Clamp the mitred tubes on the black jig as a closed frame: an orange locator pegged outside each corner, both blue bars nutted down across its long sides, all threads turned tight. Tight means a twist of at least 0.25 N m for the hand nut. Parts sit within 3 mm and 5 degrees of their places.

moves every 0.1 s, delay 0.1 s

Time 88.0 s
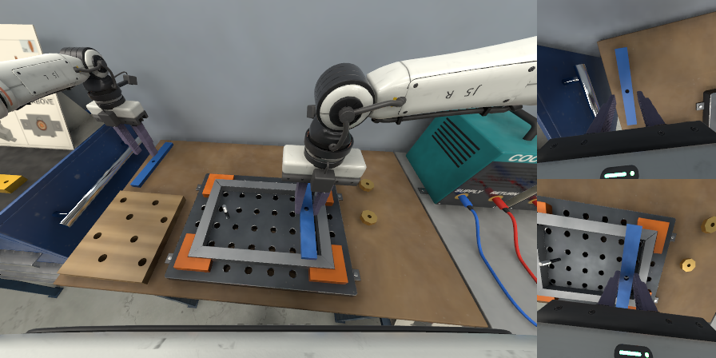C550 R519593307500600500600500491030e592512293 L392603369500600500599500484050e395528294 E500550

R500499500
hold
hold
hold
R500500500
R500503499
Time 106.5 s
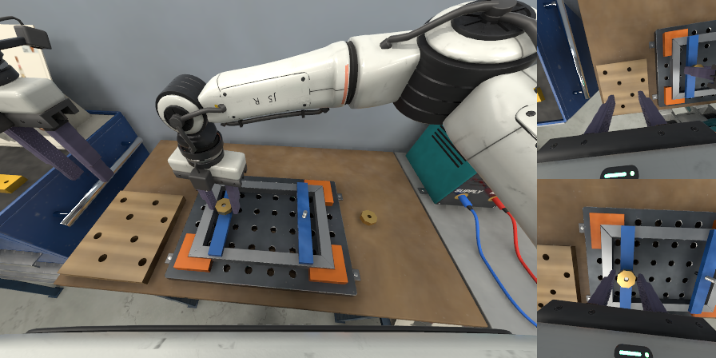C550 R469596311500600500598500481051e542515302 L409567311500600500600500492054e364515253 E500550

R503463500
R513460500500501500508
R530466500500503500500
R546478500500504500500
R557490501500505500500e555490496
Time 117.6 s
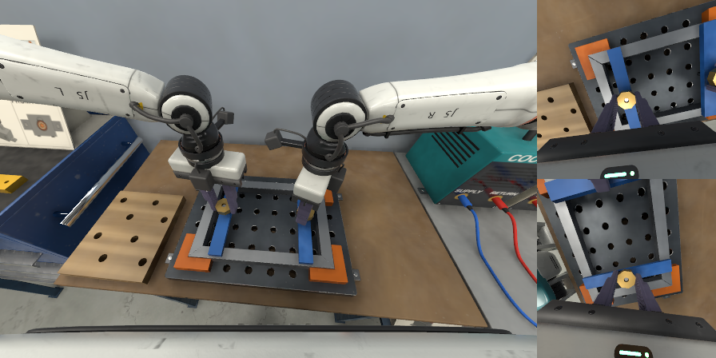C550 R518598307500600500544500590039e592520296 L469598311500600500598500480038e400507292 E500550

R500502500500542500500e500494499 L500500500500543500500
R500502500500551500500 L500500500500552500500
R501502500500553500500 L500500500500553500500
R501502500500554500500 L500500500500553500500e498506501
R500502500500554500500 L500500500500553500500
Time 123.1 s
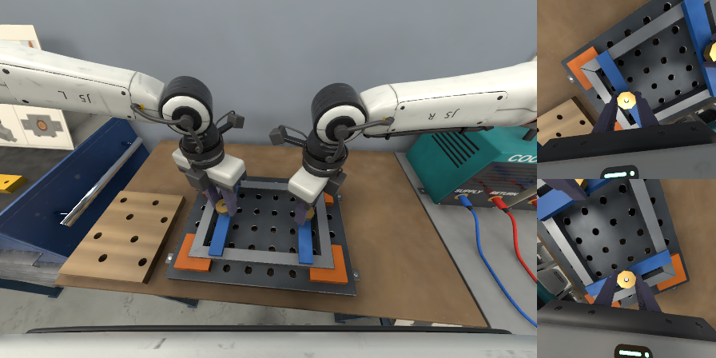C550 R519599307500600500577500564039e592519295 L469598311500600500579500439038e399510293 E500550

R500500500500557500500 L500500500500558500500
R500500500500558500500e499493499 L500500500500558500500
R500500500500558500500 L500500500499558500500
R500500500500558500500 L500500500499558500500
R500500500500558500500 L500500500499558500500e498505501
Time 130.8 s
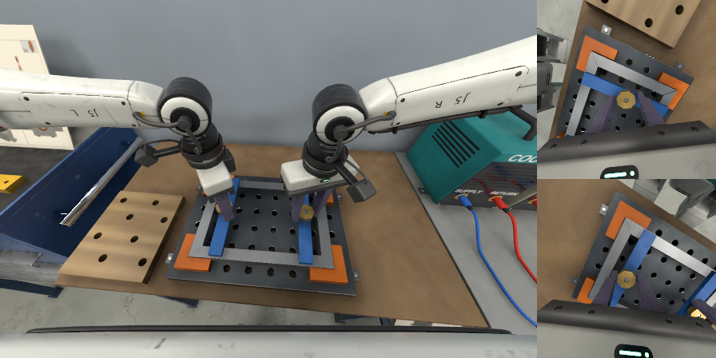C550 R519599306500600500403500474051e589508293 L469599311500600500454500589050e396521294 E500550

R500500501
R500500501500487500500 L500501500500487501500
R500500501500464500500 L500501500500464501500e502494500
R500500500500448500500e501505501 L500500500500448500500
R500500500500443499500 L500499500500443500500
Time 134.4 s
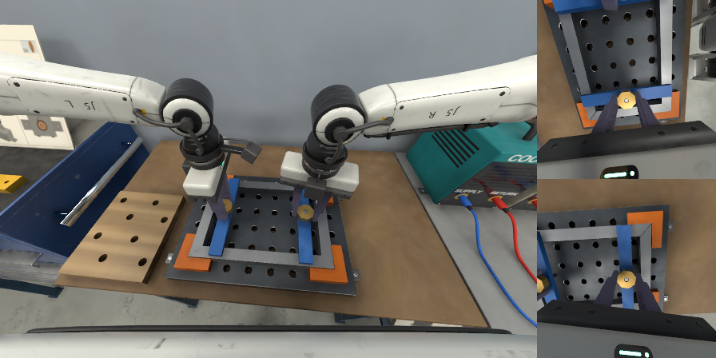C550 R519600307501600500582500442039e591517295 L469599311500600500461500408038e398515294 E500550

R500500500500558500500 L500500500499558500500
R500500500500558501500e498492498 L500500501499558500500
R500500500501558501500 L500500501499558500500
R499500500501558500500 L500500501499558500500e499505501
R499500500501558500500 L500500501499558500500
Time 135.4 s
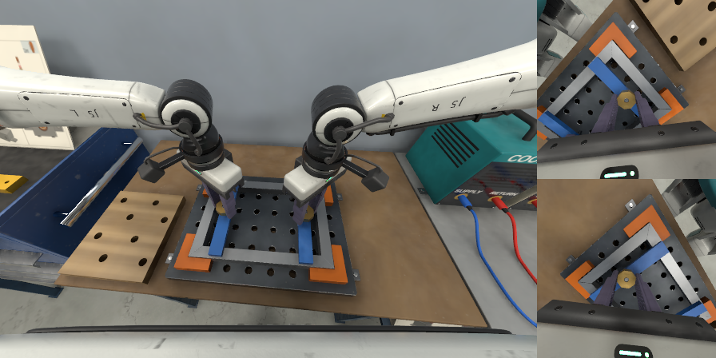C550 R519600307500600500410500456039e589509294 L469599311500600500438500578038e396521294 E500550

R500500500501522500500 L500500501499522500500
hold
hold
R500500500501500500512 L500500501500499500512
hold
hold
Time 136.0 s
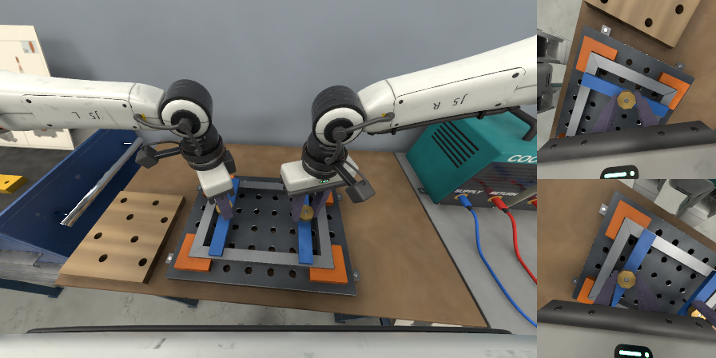C550 R519600307500600500403500475039e588508293 L469599311500600500454500589038e396522294 E500550

L501500500
R500499501501496500500 L501500499499496500500
R500500501500475500500 L500500499499476500500e503495500
R500500500500454500500 L500500500500454500500
R500500500500444500500 L500500500500444501500
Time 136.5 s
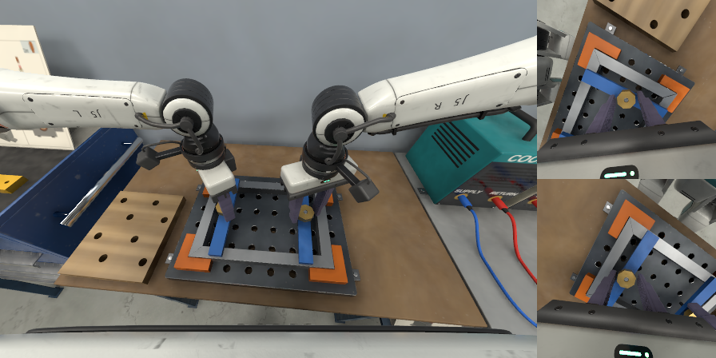C550 R519600307500600500413500451051e589510294 L469599311500600500434501575050e397520294 E500550

R500500500500442499500e502507502 L500500500500442501500
R500500500500442500500 L500500500500442500500
R500500500500443500500 L500500500500442500500e499492498
R500500500500443500500 L500500500500442500500
R500500500500442500500e501505501 L500500500500443500500
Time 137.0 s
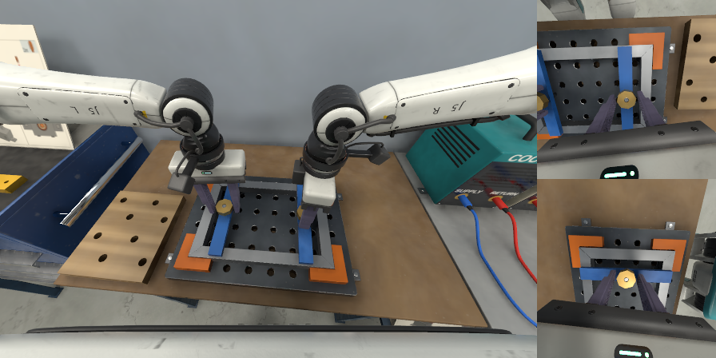C550 R519599307500600500513500401051e591514295 L469599311500600500406500465050e397517294 E500550

R500500501500442500500 L500500500500443500500
R500500500500442499500 L500500500500442501500
R500500500500442499500e500505501 L500500500500442501500e502492499
R500500500500442500500 L500500500501442500500
R500500500500443500500 L500500499501442500500
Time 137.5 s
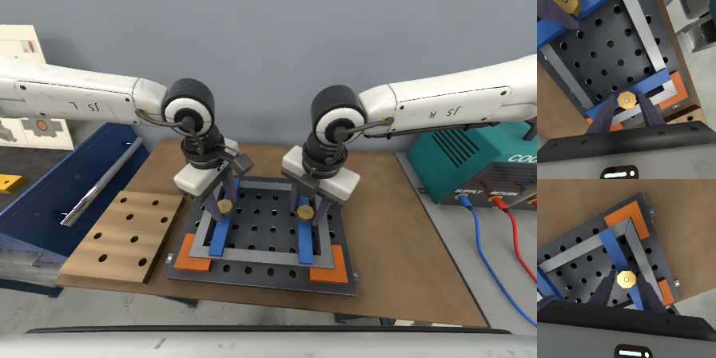C550 R519599307500600500590500457051e591517295 L469599311500600500477499403050e398514294 E500550

R500501500500443500500e500504501 L500499500500442500500e502492499
R500500500500442499500 L500500500500443500500
R500500500500442499500 L500500500500443500500
R500500500500442500500 L500500500500442500500e503491498
R500500500500446500460 L500500500500446500460
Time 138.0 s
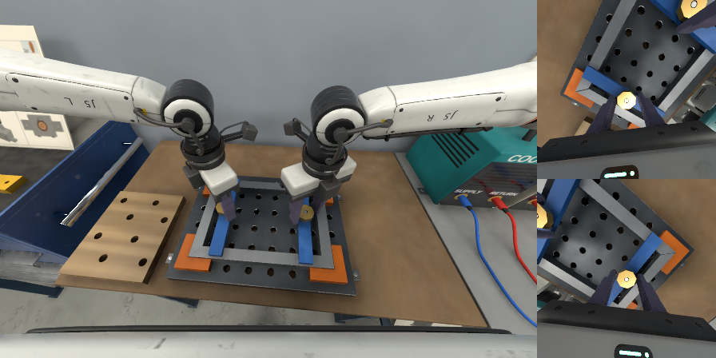C550 R519600307500600500580500560051e592520295 L469599311500600499575500434050e400510293 E500550

R500500500500466500460 L500500500500466500460
R500500500500488500460 L500500500500488500460
hold
R500500500500501500461
L500500500500500500490
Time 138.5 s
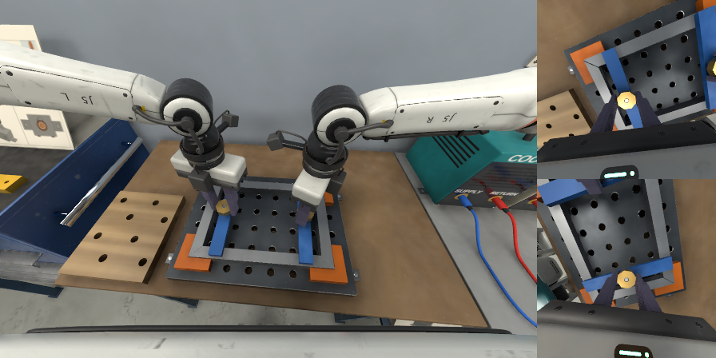C550 R519600307500600500550500587039e592521296 L469599311500600500595500470038e400509293 E500550

R500500500500504500500 L500500500500504500490
R500500500500524500500e497495500 L500500500500525500490
R500500500500546500500 L500500500500546500500
R500500500500556500500 L500500500500556500500
R500500500500558500500e498494499 L500500500500558500500e498506501
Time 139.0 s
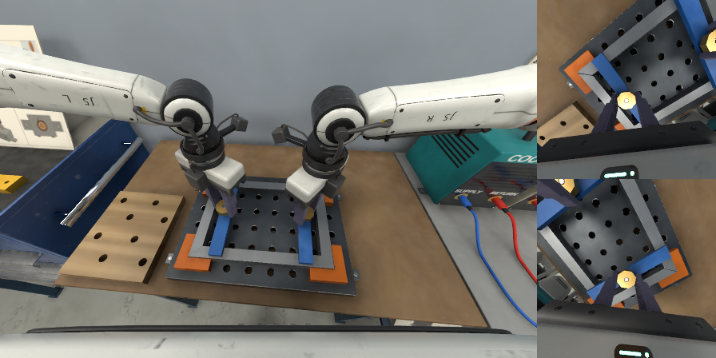C550 R519600307500600500583500555039e592520295 L469599311500600500572500430038e399512293 E500550

R500500500500558500500 L499500500500558500500
R500500500500558500500 L499500500500557500500
R500500500500558500500e499493499 L499500500500557500500
R500500500500557500500 L499500500500558499500
R500500500500557500500 L499500501499558499500e498505500
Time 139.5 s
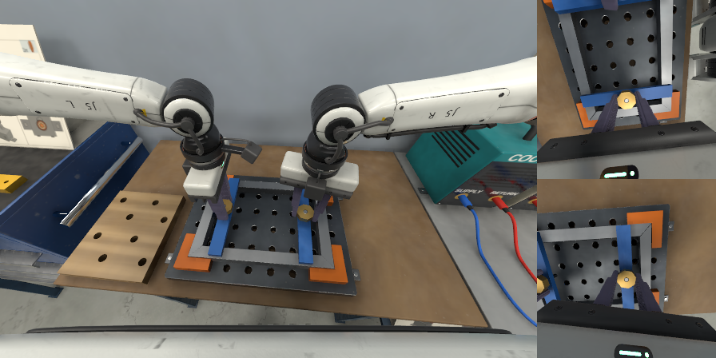C550 R519600307500600500587500451039e591516295 L469599311500600500472500404038e398515294 E500550

R500500500500558500500 L499500501499558500500
R500500500500558500500e498492499 L500500501499558500500
R500500500500558500500 L500500501499558500500
R499500500501558500500 L500500501499558500500
R499500500501558500500e498492498 L500500501499558500500e499504501
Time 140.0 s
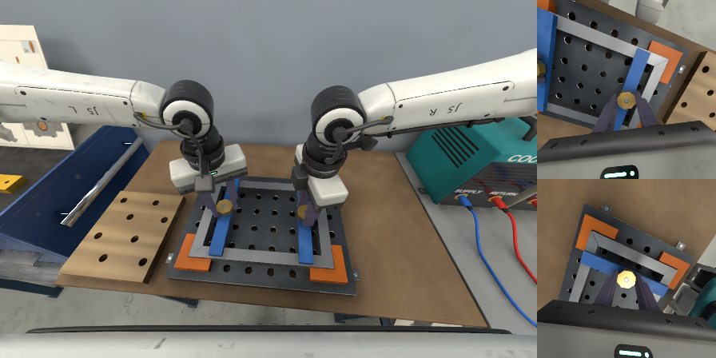C550 R519600307501600500497500400039e590513295 L469599311500600500402500481038e397519294 E500550

R499500500501558500500 L500500501499558500500
R499500500501558500500 L500500501499557500500
R499500500501558500500e497490498 L500500501499557500500
R500500500501554500500 L501500501499554500500
R500500500501533500500 L501500501500534500500e502500501
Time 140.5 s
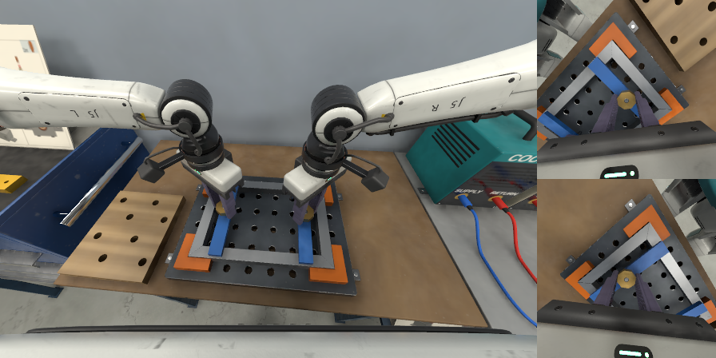C550 R519600307500600499410500456039e589509294 L469599311500600500437500578038e396521294 E500550

R500500500501512500500 L501500501500512500500
hold
hold
R500500500501499500512 L501500501500500500512
hold
hold
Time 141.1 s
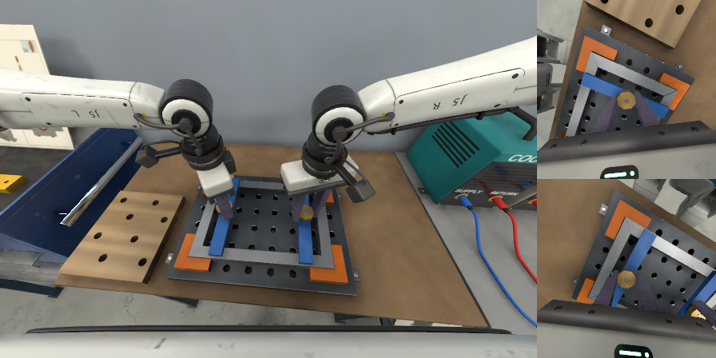C550 R519600307500600500403500474039e589508294 L469599311500600500455500589038e396521294 E500550

hold
hold
R500500501
R500500501500496500500 L500500499500495500500
R500500501500476500500 L500500499500475500500
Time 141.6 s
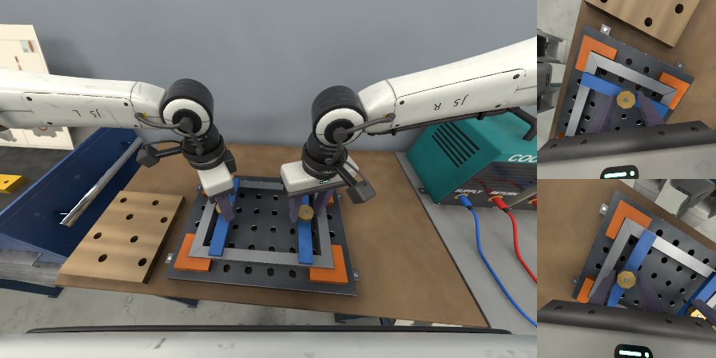C550 R519600307500600500404500473051e589508294 L469599311500600500454500589050e397521294 E500550

R500500500500455500500 L500500500500454500500
R500500500500445500500e502505501 L500500500500445500500e501494499
R500500500500442500500 L500500500500443500500
R500500500500442500500 L500500500500442500500
R500500500500442500500 L500500500500442500500e500495499
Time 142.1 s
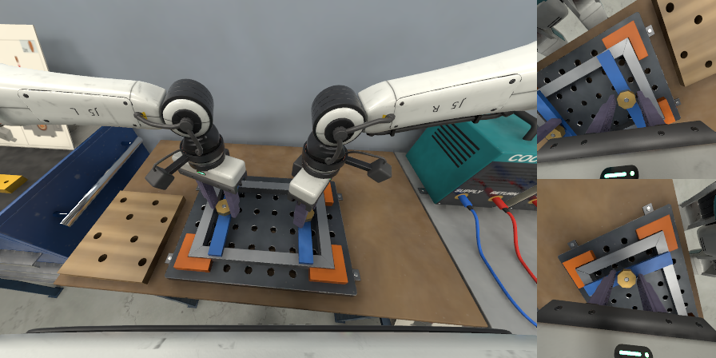C550 R519600307500600500460500408051e590512294 L469599311500600500402500520050e397519294 E500550

R500500500500442500500 L500500500500442500500
R500500500500442499500e502503501 L500500500500442500500
R500500500500442499500 L500500500500442500500
R500500500500443500500 L500500500500442500500e502492499
R500500500500443500500 L500500500500442500500
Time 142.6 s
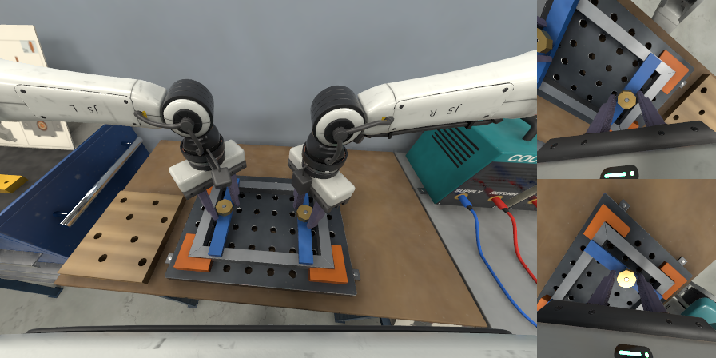C550 R519600307500600500571500430051e591516295 L469599311500600500447500415050e398516294 E500550

R500500500500442500500 L500499500500443500500
R500500500500442499500e501504501 L500500500500443500500e502493499
R500500500500442499500 L500500500500442500500
R500500500500442500500 L500500500500442500500
R500501500500443500500e501504500 L500500500500442500500e503492498
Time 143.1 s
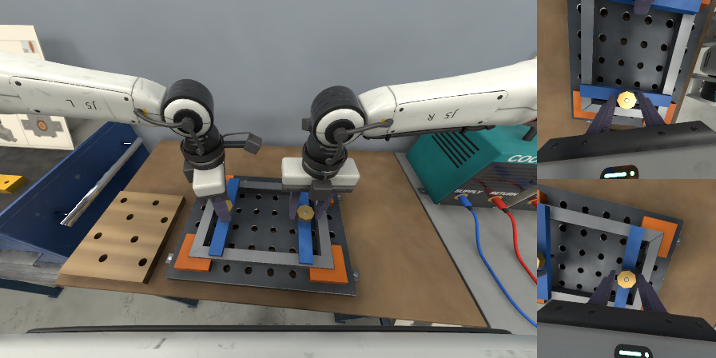C550 R519600307500600500598500520051e592520295 L469599311500600499541500409050e399513293 E500550

R500500500500443500500 L500500500500442501500
R500500500500446499460 L500500500500446501460
R500500500500466500460 L500500500501467500460
R500500500500488500460 L500500500501488500460
L500500500500498500462
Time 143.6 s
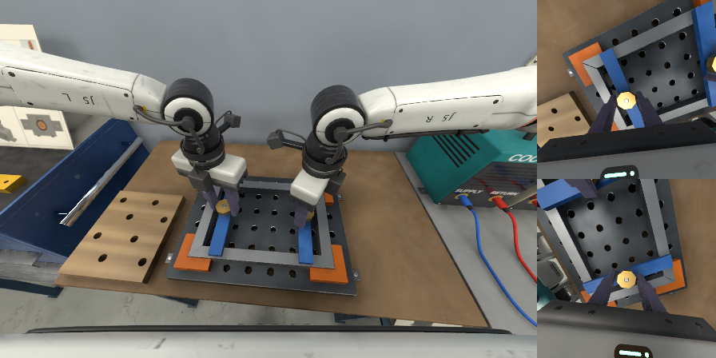C550 R519600307500600500550500586051e592521295 L469599311500600500595500470038e400509293 E500550

R500500500500500500460
R500500500500500500490
R500500500500504500490 L500500500500505500500
R500500500500524500490 L500500500500525500500
R500500500500546500500e499493499 L500500500500546500500e498504501
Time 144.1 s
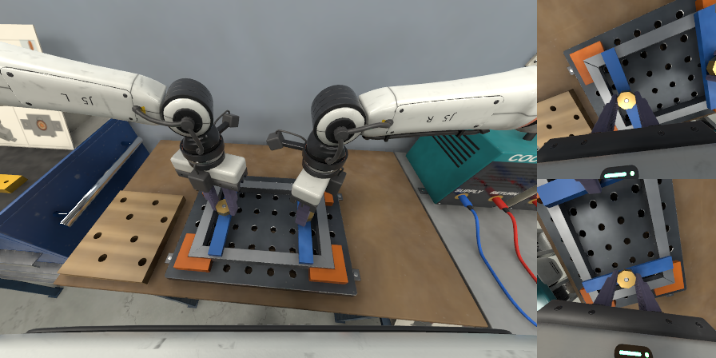C550 R519600307500600500556500583039e592521296 L469599311500600500593500463038e399510293 E500550

R500500500500556500500 L500500500500556500500
R500500500500558500500 L500500500500557500500
R500500500500558500500 L499500500500557500500
R500500500500558500500e499493499 L499500500499558500500e498505501
R500500500500558500500 L499500500499558500500
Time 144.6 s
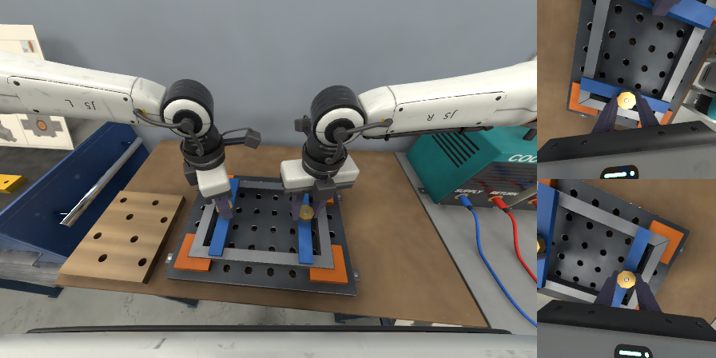C550 R519600307500600500600500493039e591518295 L469599311500600500515500401038e398514294 E500550

R500500500500558500500 L499500500499558500500
R500500500500558501500e499493498 L499500500499558500500
R500500500501558501500 L499500501499558500500e500505501
R499500500501558500500 L499500501499558500500
R499500500501558501500 L500500501499558500500
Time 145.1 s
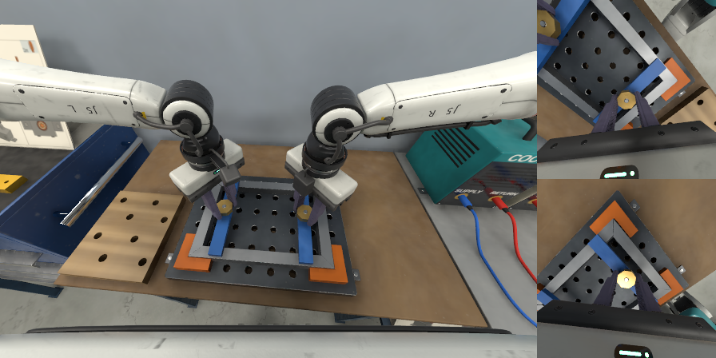C550 R519600307501600500540500408039e590514295 L469599311500600500419500442038e397517294 E500550

R499500500501557501500 L500500501499557500500e500504501
R499500500501557501500e498491498 L500500501499557500500
R499500500501558500500 L500500501499558500500
R499500500501558500500 L500500501499558500500
R499500500501558500500 L500500501499558500500
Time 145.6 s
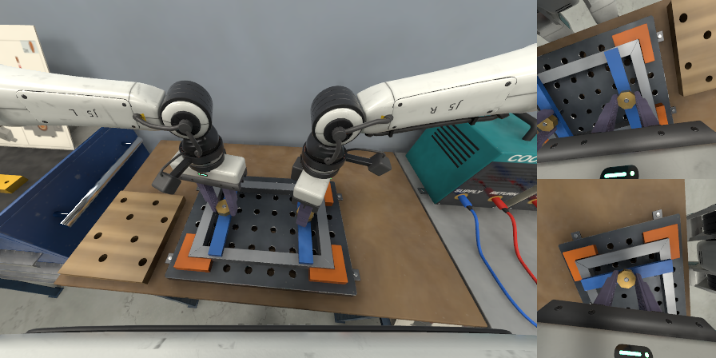C550 R519600307500600499437500422039e589511294 L469599311500600500411500545038e396520294 E500550

R499500500501554500500e497490498 L501500501499554500500e502503501
R500500500501533500500 L501500501499534500500
R500500500501512500500
hold
hold
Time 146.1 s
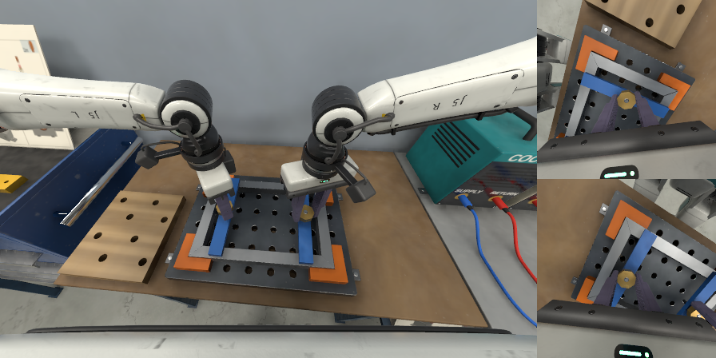C550 R519600307500600499403500475039e589509294 L469599311500600500454500589038e396521294 E500550

R500500500501499500512 L501500501499500500512
hold
hold
hold
R500500501501497500500 L500500499500496501500
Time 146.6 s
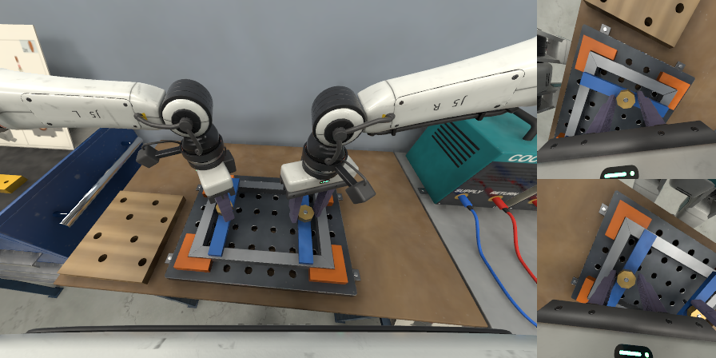C550 R519600306500600500403500474051e589508293 L469599311500600500454501589050e396521294 E500550

R500500501500478500500 L500500499500478501500
R500500500500459500500 L500500500500459500500
R500500500500450500500 L500500500500449500500e500495499
R500500500500448499500 L500500500500448500500
R500500501500448500500e501504501 L500500500500448500500
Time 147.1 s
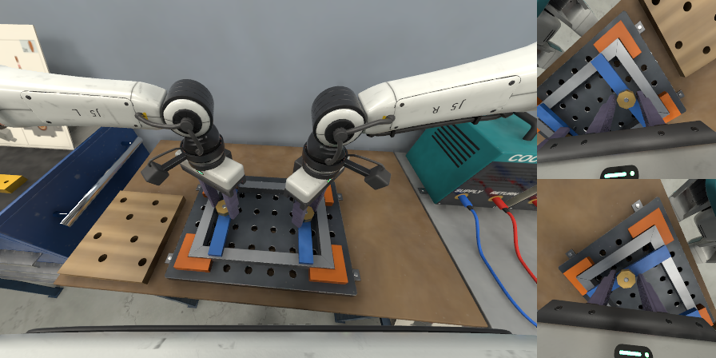C550 R519600307500600500444500417051e590512294 L469599311500600500407500537050e397520294 E500550

R500500500500448500500 L500500500500448500500
R500500500500448500500 L500500500500448500500
R500500500500448500500 L500500500500448500500e502493499
R500500500500448500500 L500500500500448500500
R500500500500448500500e500505501 L500499500500448500500
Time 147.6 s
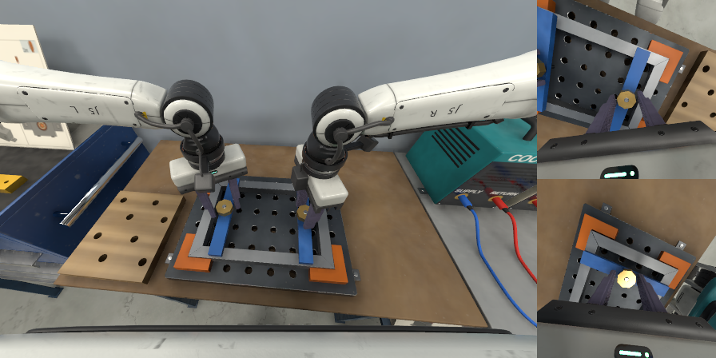C550 R519600307500600500538500407051e591515295 L469599311500600500418500443050e397517294 E500550

R500500500500448499500 L500500500500448500500
R500500500500448499500 L500500500500448500500
R500500500500448500500e501504500 L500500500500448500500e502493499
R500500500500449500500 L500500500500448501500
R500500500500449500500 L500500500500448501500
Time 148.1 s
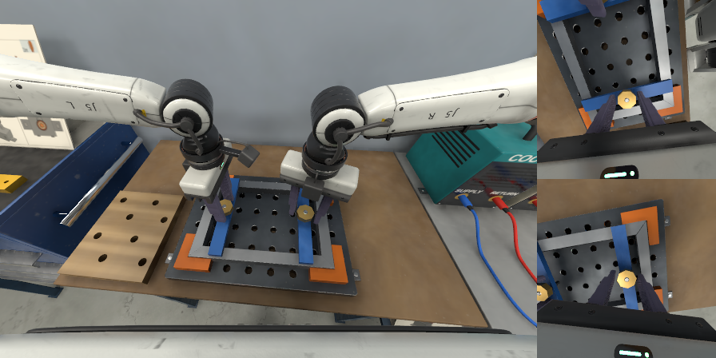C550 R519600307500600500598500480051e591518295 L469599311500600499502499400050e398514294 E500550

R500501500500452500460 L500500500500452500460
R500500500500469500460 L500500500500470500460
R500500500500489499460 L500500500500490500460
L500500500501499500460
R500500500500500500460
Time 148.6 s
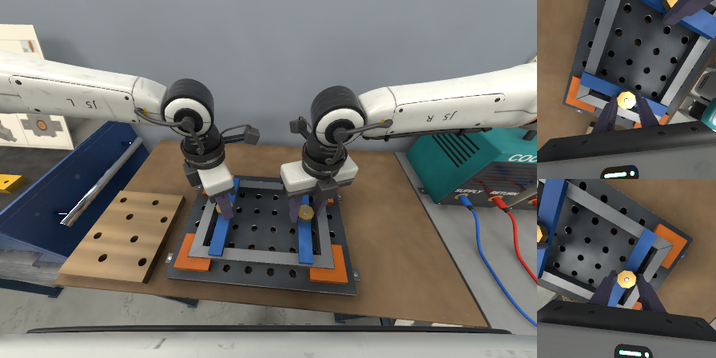C550 R519600307501600500597499526039e592520296 L469599311500600499546499411038e399513293 E500550

R500500500500500500490
R500500500500504500490e501495499 L500500500501504500500
R500500500500524501490 L500500500501523500500e500499500
R500500500500546501500 L500500500500544500500
R500500500500555501500 L500500500500554499500
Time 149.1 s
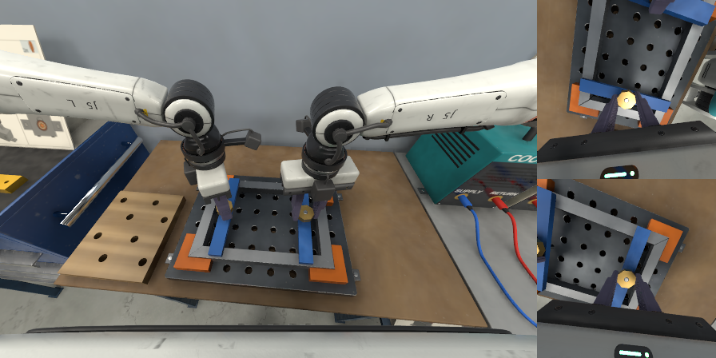C550 R519600307501600500600499491039e591518295 L469600311500600499514499401038e399514294 E500550

R500500500500557501500 L500500500500556499500e497506500
R500500500501557501500 L500500500500556499500
R500500500501557501500e499492498 L500500501500556499500
R500500500501557501500 L500500501500556499500
R500500500501557501500 L500500501499556499500
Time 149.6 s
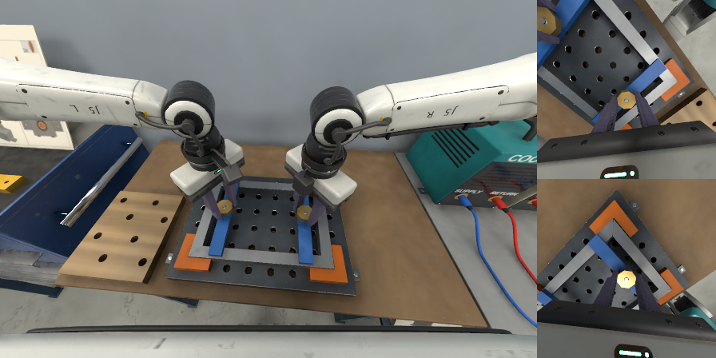C550 R519600307501600500540499408039e590515295 L469600311499600500420500439038e398517294 E500550

R500500500501557501500 L500500501499556499500e499504500
R500500500501553500500e498491498 L500500501499552499500
R500500500501534500500 L500500501499533499500
hold
hold
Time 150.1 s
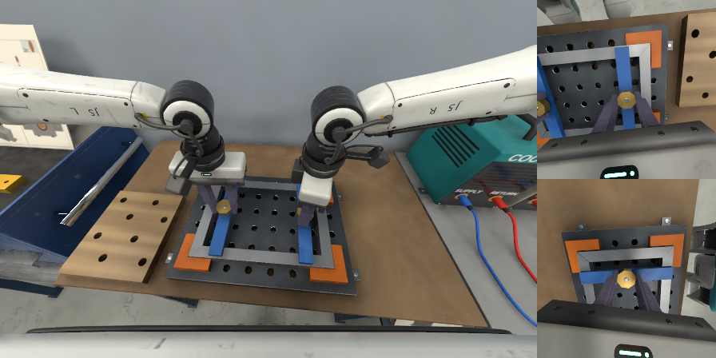C550 R519600307500600499470500404039e590512294 L469599311500600500400500504038e397518294 E500550

R500500500501502500500
R500500500501502500526 L500500501499502500526
hold
hold
hold
hold
